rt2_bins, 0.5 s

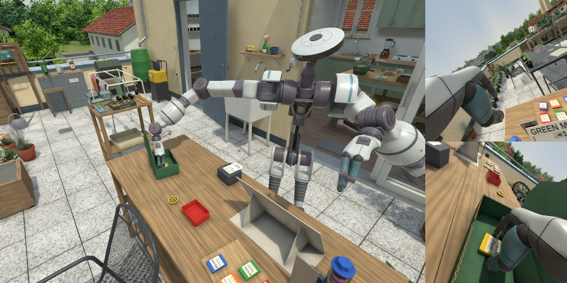R 231 -863 31, 2 0 -100, 87 49 1, 66, tips 21 15 153, 30 101 155, 6 100 155. L 707 105 467, 38 -14 -92, -85 33 -40, 23, tips 21 -28 153, 23 -88 154, 9 -54 93. Base. Camera 1346 -105 934, -83 -28 -49, -31 95 -2

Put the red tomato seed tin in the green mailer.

0 141 142 209 128 128 129 113 128 128 128 128 128 128 128 128 128 128 128 128 128 128 128 206 128 128 128 128 128 128 128 128 128 128 128 128
